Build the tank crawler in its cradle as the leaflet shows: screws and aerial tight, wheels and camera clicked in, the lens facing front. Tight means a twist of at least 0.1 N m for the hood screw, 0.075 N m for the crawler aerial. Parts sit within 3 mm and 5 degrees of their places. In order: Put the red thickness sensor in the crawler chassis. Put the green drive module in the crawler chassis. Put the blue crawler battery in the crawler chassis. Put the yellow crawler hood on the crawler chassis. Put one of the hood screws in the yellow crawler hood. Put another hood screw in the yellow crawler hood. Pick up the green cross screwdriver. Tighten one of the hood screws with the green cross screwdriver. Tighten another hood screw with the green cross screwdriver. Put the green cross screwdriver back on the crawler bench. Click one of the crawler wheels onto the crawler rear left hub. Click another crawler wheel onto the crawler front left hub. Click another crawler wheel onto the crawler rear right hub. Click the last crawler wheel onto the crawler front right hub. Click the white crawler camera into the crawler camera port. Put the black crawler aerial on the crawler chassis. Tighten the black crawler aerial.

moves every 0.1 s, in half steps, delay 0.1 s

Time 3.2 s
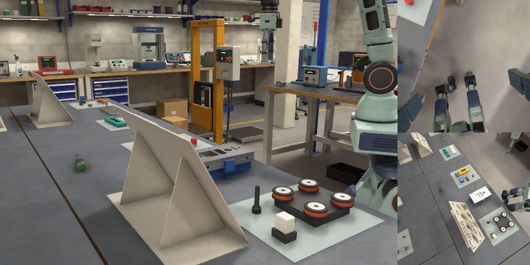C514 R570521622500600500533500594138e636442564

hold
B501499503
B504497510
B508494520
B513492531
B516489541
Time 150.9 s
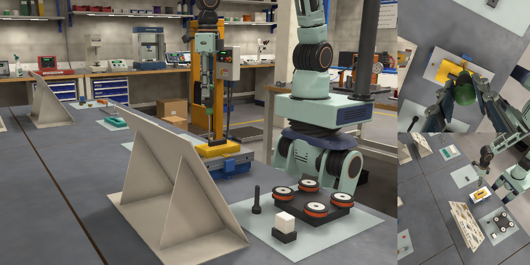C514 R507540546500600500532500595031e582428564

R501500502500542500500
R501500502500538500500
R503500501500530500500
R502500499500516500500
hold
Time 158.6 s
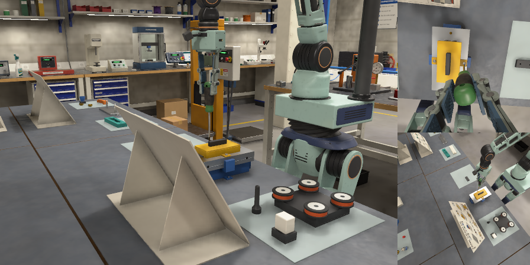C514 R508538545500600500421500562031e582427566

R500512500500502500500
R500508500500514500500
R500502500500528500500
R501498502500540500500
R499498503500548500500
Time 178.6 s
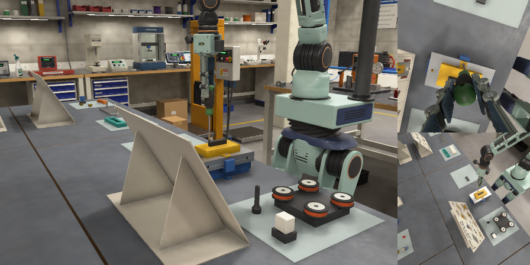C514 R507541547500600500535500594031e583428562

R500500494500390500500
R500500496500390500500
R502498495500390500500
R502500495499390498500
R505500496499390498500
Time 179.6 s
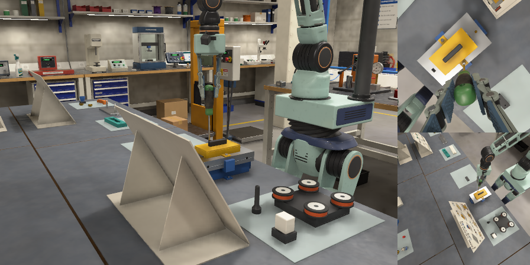C514 R509541545500600500402500480031e582427566

R505498502500392500500
R505500502500408500500
R503500503498430501500
R501500502500462500500
R500500500500486500500
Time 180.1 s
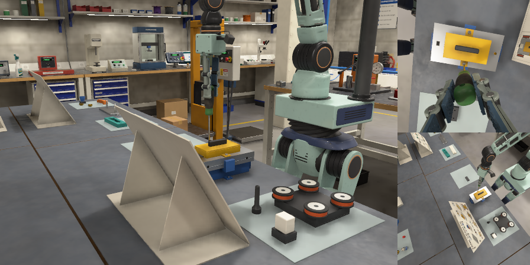C514 R510541545500600500449500414031e583427568

hold
hold
R500504500
R502508499
R502510499
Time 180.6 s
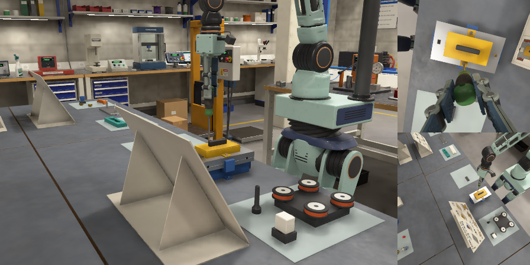C514 R510541545500600500451500413031e582427568

R500510500500504500500
R499506498500528500500
R497504499500556500500
R497504497500582500500e498502486
R495504498500604500500
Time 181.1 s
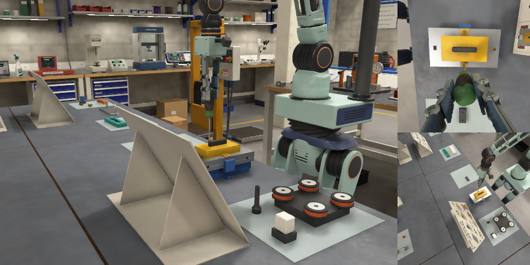C514 R510543545500600500428500431031e582427567

R495504498500610500500
R494504500500612500500
R494504502500614500500
R494504502500612500500
R495504504500612500500
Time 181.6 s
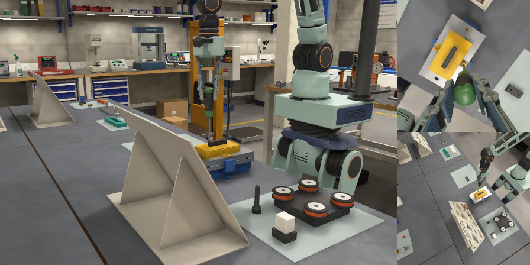C514 R508543545500600500404500528031e581428564

R496504506500612500500
R496504506500612500500
R498504505500612500500
R500504506500614500500
R500504506500612500500
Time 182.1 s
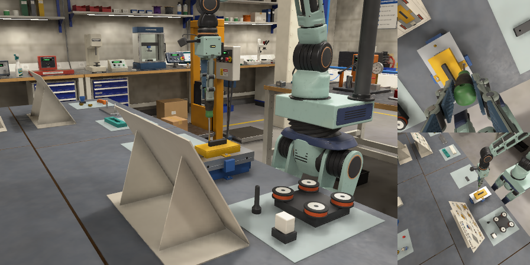C514 R507543546500600500478500598031e581428562

R502504506502612499500
R502504506502610499500
R504504505502612499500e507502486
R506504504500614500500
R508504503502612499500
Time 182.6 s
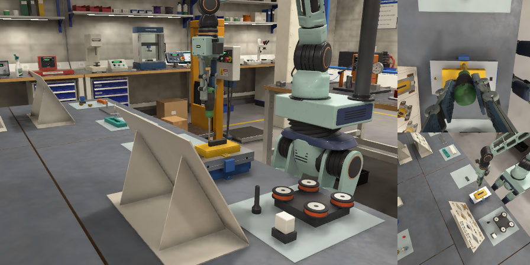C514 R508543548500600500574500567031e582428560

R507504501502612499500
R507504501500612500500
R506504500500610500500
R504504498502594499500
R504504498501572497500e502502480
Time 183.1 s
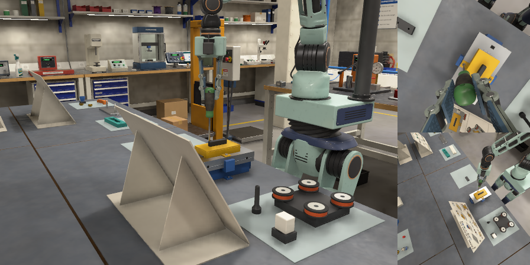C514 R510543548500600500595500470031e585428558

R502504499500540500500
R502502499500514500500
R500494500
R500486500501496497500
R501488502500472500500
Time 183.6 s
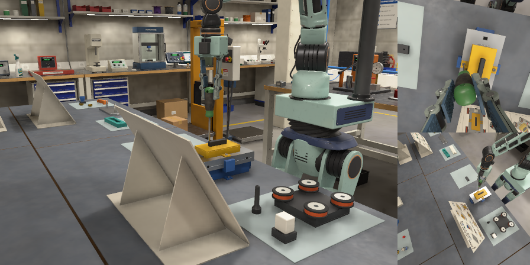C514 R510542547500600500585500447031e585428557

R496496502500444500500
R495498504500416500500
R494500502500400500500
R496500500500392500500
R494500500500390500500
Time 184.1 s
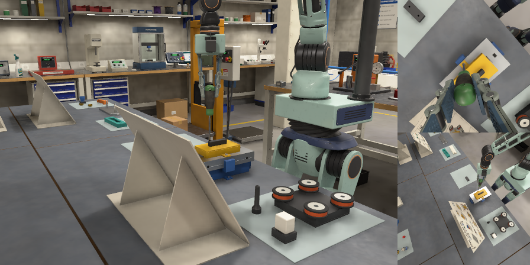C514 R509541548500600500599500515031e585428559

R493500499500390500500
R494500496500388500500
R496498495500390500500
R496498495500390500500
R498500494499388498500
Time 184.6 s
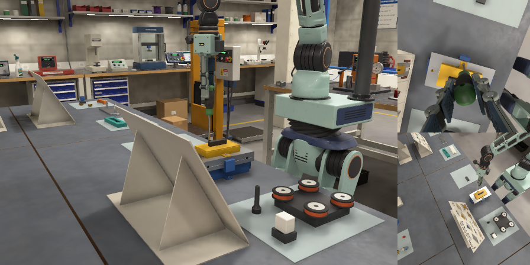C514 R507541547500600501535500594031e583428561

R500500494499390498500
R500500496500390500500
R502500495498388501500
R504500494498388501500
R502500495500390500500
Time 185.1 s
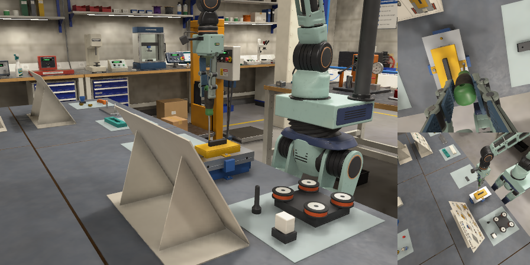C514 R507541545500600500435500576031e582428563

R505498496500390500500
R505500496500390500500
R506500500500388500500
R506500500500388500500
R505498502500388500500
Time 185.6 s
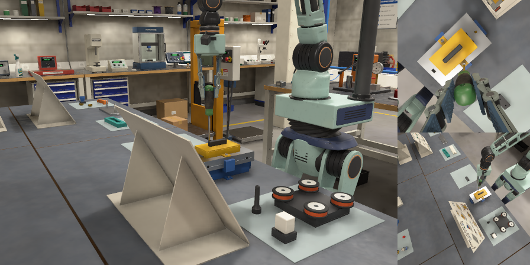C514 R509541545500600500402500480031e582427565

R505498502500394500500
R505500502500408500500
R503500503500428500500
R501500502500460500500
R500500500
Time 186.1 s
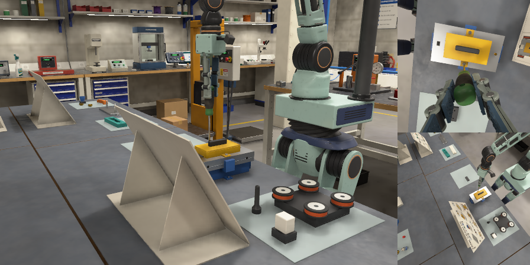C514 R510541545500600500449500414031e583427567

hold
R500500500500500500500
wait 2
R500504500
R500508500500498500500
R500510500
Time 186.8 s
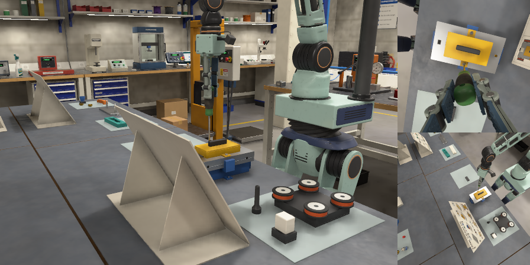C514 R510541545500600500451500413031e582427567

R500510500500504500500
R499506498500528500500
R497504499500556500500e499502487
R497504497500584500500
R495504498500604500500
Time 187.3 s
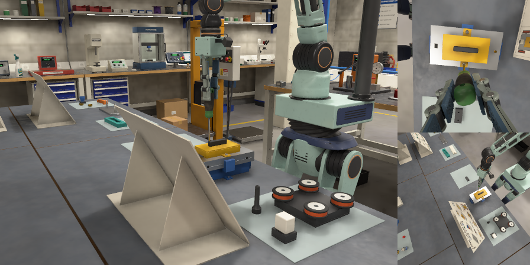C514 R510543545500600500434500425031e582427565

R496504500500610500500
R494504500500612500500
R494504500502612499500
R494504502502612499500
R497504503501612502500
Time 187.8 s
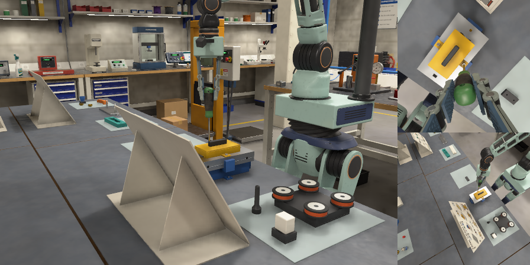C514 R508543545500600500402500517031e581428563

R498504505501614502500
R498504505500612500500
R498506505502612499500
R500506506502614499500
R501504508500612500500e505502485
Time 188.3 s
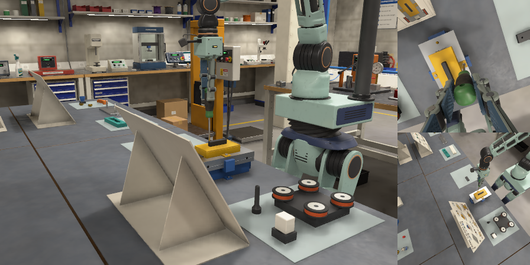C514 R507543546500600500468500595031e581428561

R503506507500612500500
R504506505502612499500
R505504502502612499500
R505506502502612499500
R507506501502612499500
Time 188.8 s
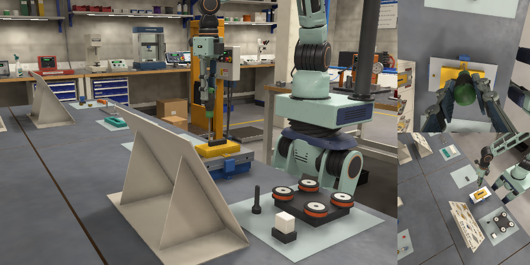C514 R508543547500600500567500575031e583428559

R507506501500612500500
R507506501500614500500
R506506498499608498500
R505504496501592497500
R505504496502572499500e505506476
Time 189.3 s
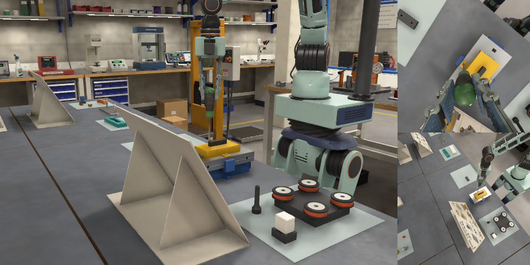C514 R509543548500600500598500479031e585428556

R504504498500542500500
hold
R500496500
R500488500499496498500
R500488500500472500500
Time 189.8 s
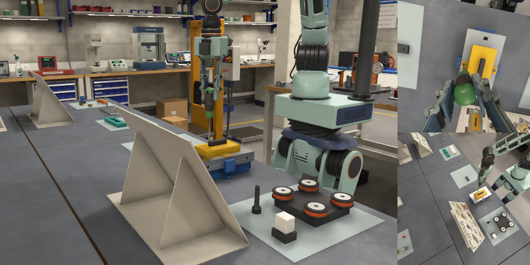C514 R510543547500600500585500447031e586429554

R498494501500444500500
R495498504500416500500
R494500502500398500500
R494500500500392500500
R496500500500390500500
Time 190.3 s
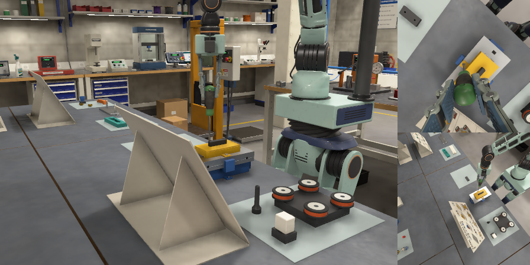C514 R509541548500600500600500505031e585428557

R495500498500390500500
R495500498500390500500
R495500498500388500500
R496498495500388500500
R498498494500390500500
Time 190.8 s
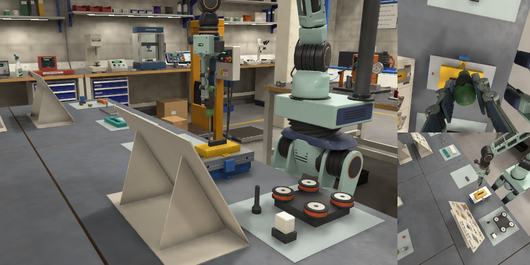C514 R508541547500600500544500590031e583428560

R498500494500390500500
R500500494499388498500
R500500496499390498500
R503500497500390500500
R505500496500390500500
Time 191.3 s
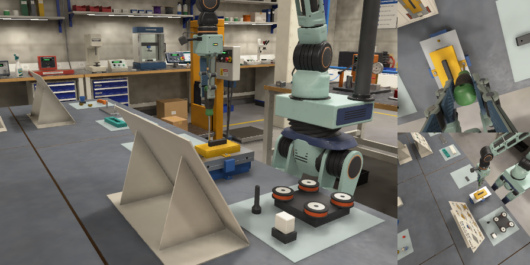C514 R507541546500600500443500582031e582428562

R505500496500388500500
R505500496500390500500
R504498498500390500500
R504498500500388500500
R505500502500388500500
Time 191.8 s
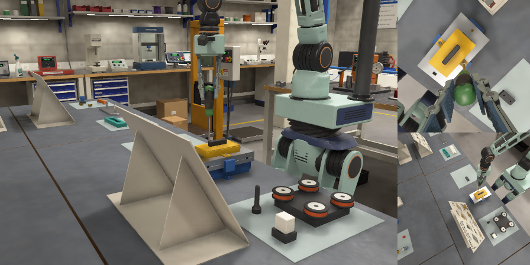C514 R508541545500600500400500491031e582427564

R507500501498392501500
R504500500500408500500
R503500501500430500500
R501500502499460498500
hold
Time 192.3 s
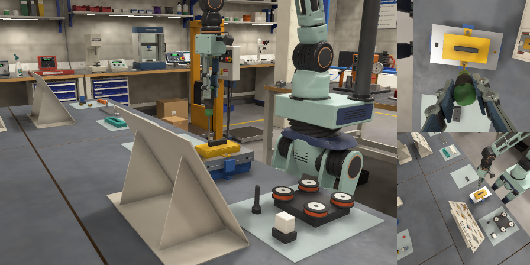C514 R510541545500600500446500416031e583427566

hold
hold
R502508499501500502500
R501516497501504502500
R499512498501528502500e496502486
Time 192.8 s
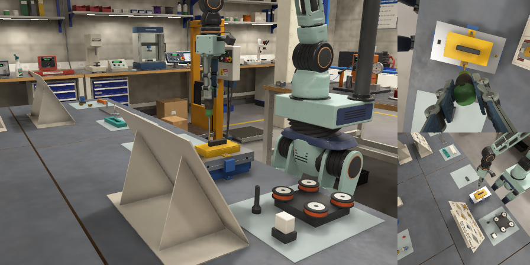C514 R510542545500600500451500413031e582427566

R497504499500558500500
R495504498500584500500
R495504498500604500500
R494504500500610500500
R494504500502612499500
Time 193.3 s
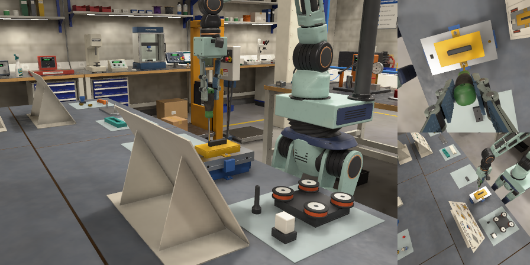C514 R509543544500600500410500456031e582427564

R494504502502612499500
R497504503502612499500
R498504505500614500500
R498504505502612499500
R498504505502612499500
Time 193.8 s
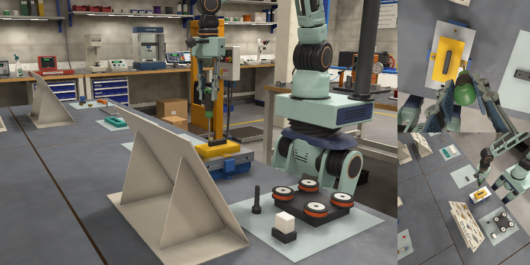C514 R508543545500600500418500557031e581428562

R499504507502612499500
R501504508500612500500e502504484
R503504507500614500500
R504504505502614499500
R504504505501612497500
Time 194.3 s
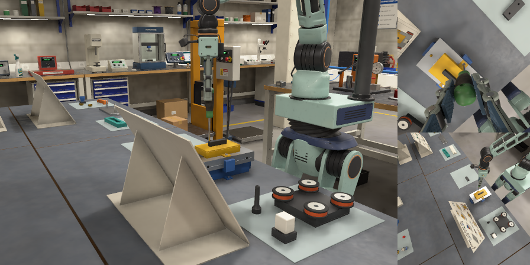C514 R507543547500600500509500600031e582428559

R506504504499612498500
R507504501499612498500
R506504500499612498500
R506504500499614498500e507504480
R508504499500612500500
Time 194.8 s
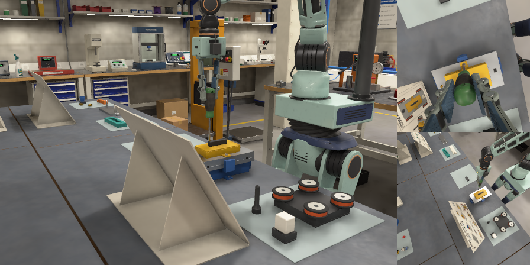C514 R508543548500600500592500540031e584429556

R507504497500608500500
R505504496499592498500
R503504497499572498500
R503504497500542500500
R502502499
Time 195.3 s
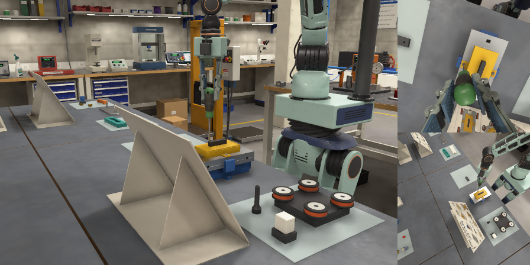C514 R510543547500600500588500452031e586429551

R500494500
R500488500497496499500
R498488501497472499500
R497494503500442500500
R494498502500414500500
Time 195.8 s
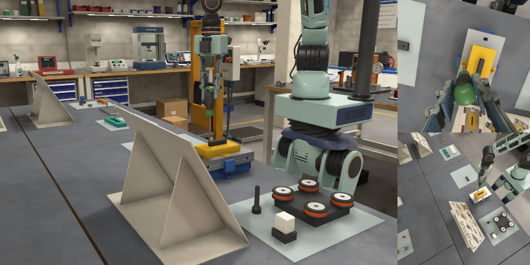C514 R510541547500600499590500455031e586429553

R494500502500394500500
R496500500500388500500
R496500500500386500500
R495500498500384500500
R495500498498384501500
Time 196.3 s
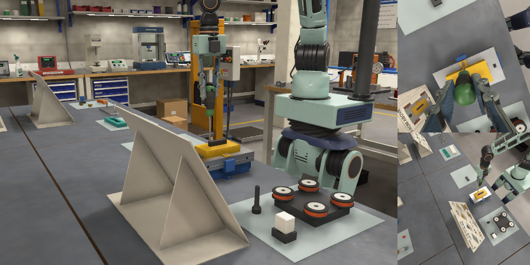C514 R509541547501600500587500549031e584428557

R494498496498384501500
R496498495500384500500
R498500494500384500500
R500500494500384500500e498500501
R502500495500384500500
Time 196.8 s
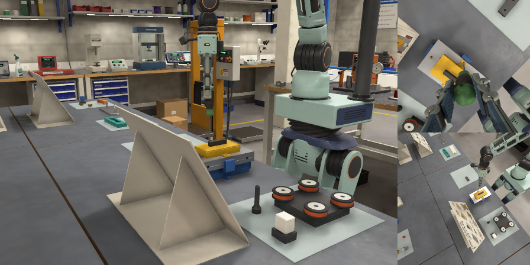C514 R507541546500600500495500600031e582428560

R502500495500386500500
R501500497500406500500
R501500497500426500500
R501500497500458500500
hold
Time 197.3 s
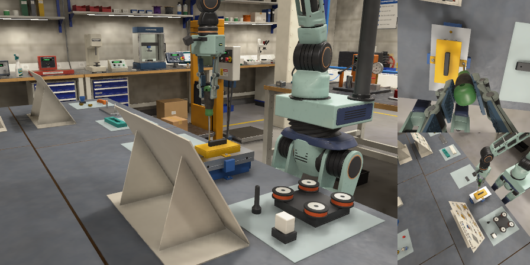C514 R508541545500600500416500554031e582428561

hold
R502508499500500500500
R502516499500504500500
R500512500500524500500
R499504503500550500500
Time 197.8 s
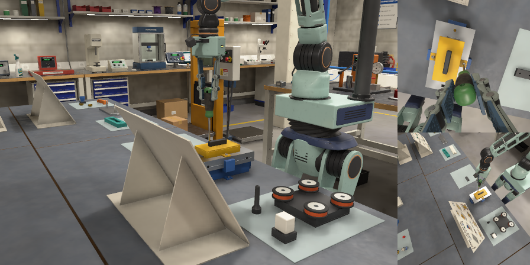C514 R508543545500600500413500550031e582428561

R499502503500576500500
R499502503500594500500
R498502501500598500500
R498502501500600500500
R501502502500600500500e502504484
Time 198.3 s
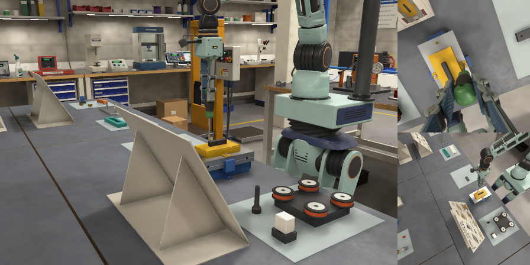C514 R507543546500600501468499595031e582428559

R501502502498600501500
R503502501498598501500
R500502500498598501500
R500502500498584501500
R499502498498566501500
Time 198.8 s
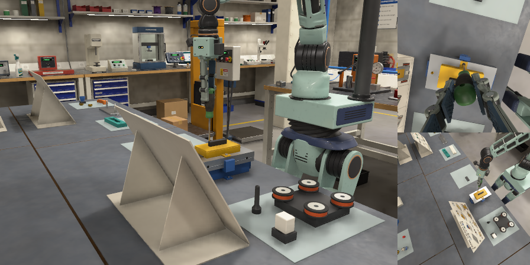C514 R508543547500600501558499582031e582429556

R501502497496550502500
R501502497496540502500
R499502498496544502500
R499502498498552501500e505502487
R499502498499556503500
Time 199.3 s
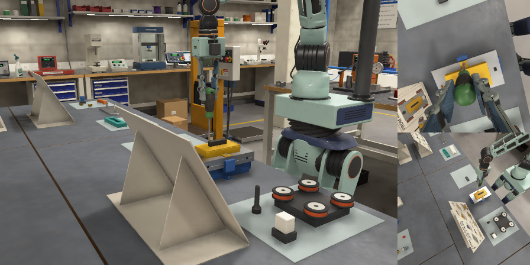C514 R508543547501600501590499543031e583429554

R501502497499556503500
R500502500499556503500
R499502498498556501500
R499502498498550501500
R499502498499538503500
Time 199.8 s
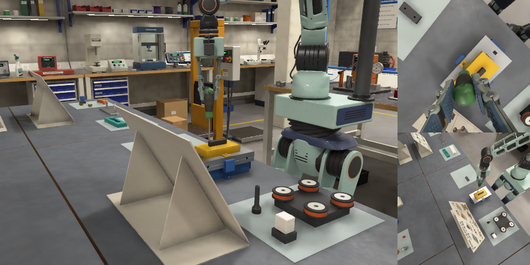C514 R508543547501600500600499493031e584430551

R499502498499522503500
hold
hold
R498490501
R498476501
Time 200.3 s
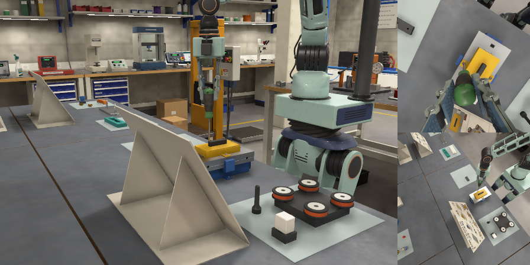C514 R509543547501600500597499477031e585430550

R498456501
R498446501499502503500
R503452501
R502464499
R499480498
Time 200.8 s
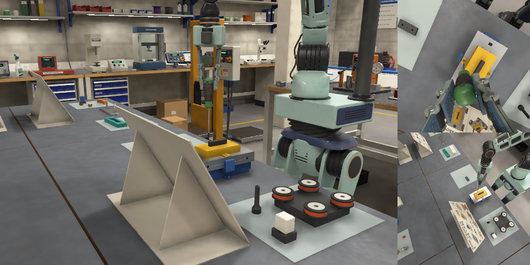C514 R508534547500600500597500475031e588428556

hold
hold
hold
hold
B501498500
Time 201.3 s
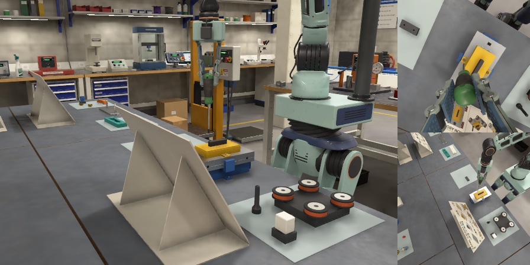C514 R508531546500600500597500475031e589428557

B505494500
B509488500
B514481500
B518475500
B521471500
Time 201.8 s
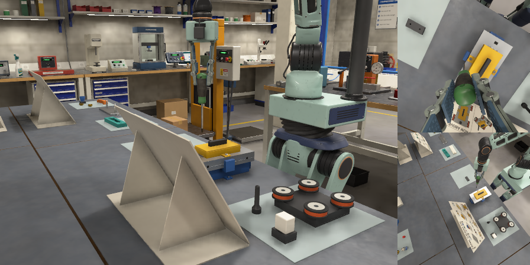C514 R501531549500600500597500475031e583428559

B523469499
B524467499
B525466500
B524467500
B523469500
